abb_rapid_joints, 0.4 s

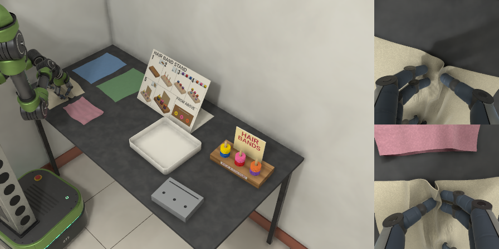R joints -41 1 94 -29 -72 -126, 435 27 794, -5 1 -100, -99 16 5, 6, tips 0 -9 141, 12 15 144, -12 12 143. L joints -12 -8 104 -9 -59 -166, 462 154 795, -4 0 -100, 100 0 -4, 18, tips 0 15 142, 12 -23 145, -12 -17 145. Torso joints 658. Base. Camera -586 -1556 2214, 59 42 -69, 58 -82 0
T_ROB_R: MoveAbsJ [-41.0,1.5,93.7,-29.4,-71.6,-126.3], vmax, fine, tool0;
T_ROB_R: g_MoveTo 5.5;
T_ROB_R: Set_thumb [0.0,-9.1,140.8];
T_ROB_R: Set_index [11.5,14.8,143.8];
T_ROB_R: Set_middle [-11.5,12.3,143.4];
T_ROB_L: MoveAbsJ [-11.9,-8.3,104.2,-8.6,-59.1,-166.2], vmax, fine, tool0;
T_ROB_L: g_MoveTo 17.6;
T_ROB_L: Set_thumb [0.0,14.7,142.5];
T_ROB_L: Set_index [11.5,-23.1,145.4];
T_ROB_L: Set_middle [-11.5,-16.9,144.8];
Set_torso [658.1];
Set_base [0.0,0.0,0.0];

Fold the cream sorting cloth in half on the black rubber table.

T_ROB_R: MoveAbsJ [-40.8,1.6,93.5,-29.4,-71.3,-126.4], vmax, fine, tool0;
T_ROB_R: g_MoveTo 15.4;
T_ROB_R: Set_thumb [0.0,-17.4,145.3];
T_ROB_R: Set_index [11.5,16.0,146.9];
T_ROB_R: Set_middle [-11.5,15.7,146.7];
T_ROB_L: MoveAbsJ [-11.7,-8.2,103.6,-8.4,-58.6,-166.4], vmax, fine, tool0;
T_ROB_L: g_MoveTo 8.6;
T_ROB_L: Set_thumb [0.0,9.8,141.1];
T_ROB_L: Set_index [11.5,-12.9,144.0];
T_ROB_L: Set_middle [-11.5,-12.8,143.7];
